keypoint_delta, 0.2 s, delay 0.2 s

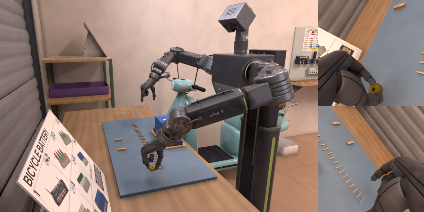R -63 297 1258, 1 100 -1, -81 0 -58, 44, tips 12 1 105, 13 78 105, 5 37 62, -8 34 56, -18 32 50. L -26 401 709, 0 100 -1, 96 0 -29, 7, tips 13 -26 104, 13 -53 105, 5 -37 56, -8 -34 51, -18 -34 45. Base. Camera 461, 0 26 97, 100 1 0

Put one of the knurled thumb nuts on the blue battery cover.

R500500501504500501496500496t500500500i500500500m500500500r500500500l500500500 L535454603494501501509501503t502481494i503518493m500500497r500499497l500499498 B500500500
